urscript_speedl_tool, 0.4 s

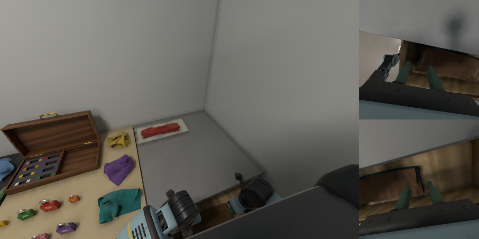R 243 664 232, -8 99 12, 94 4 35, 42. L 15 647 158, 2 100 2, 94 -3 34, 42. Base. Head -17 37. Camera 1458, 0 60 80, 100 0 0

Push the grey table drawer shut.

speedl(in_tool([-0.019, -0.028, -0.040, -0.02, 0.41, -0.02]), a=5) # right
rq_move(157) # right
speedl(in_tool([0.029, -0.024, -0.091, 0.00, 0.10, 0.00]), a=5) # left
rq_move(157) # left
set_base([0.000, 0.000, 0.000])
set_head([0.00, 0.00])
